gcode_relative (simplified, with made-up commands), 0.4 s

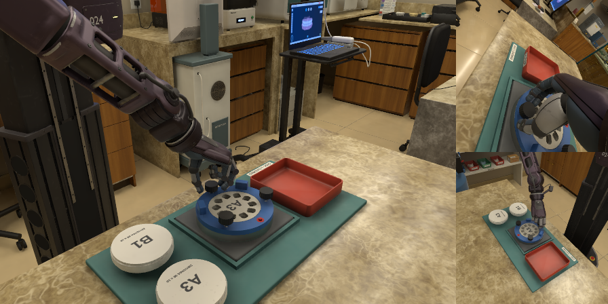R 448 -156 65, -1 -1 -100, 69 73 -1, 32, tips 14 17 105, 20 61 106, 5 62 105, -8 34 50, -18 34 45. Base. Camera 699 -678 427, -34 82 -45, 92 39 0

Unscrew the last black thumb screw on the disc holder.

G91 G1 X-0.2 Y1.8 Z-0.4 A0.0 B0.1 C-19.3 S32.1
M100 (thumb) -0.9 0.7 0.0
M100 (index) 0.8 -1.0 0.0
M100 (ring) 0.0 0.2 2.5
M100 (little) 0.6 -0.8 1.3
